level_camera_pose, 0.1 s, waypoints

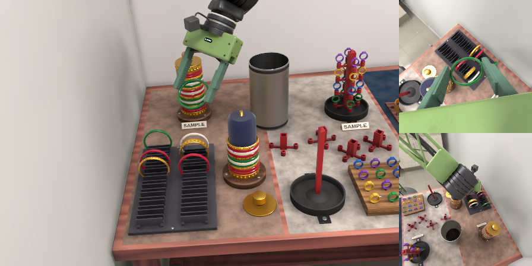R -59 452 809, -46 78 -42, -82 -18 55, 68. Base. Camera 1515, -6 57 82, 100 10 0
R485613452454578458418482555068 B500500500

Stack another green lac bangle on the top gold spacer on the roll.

R492613450446568451424485563065
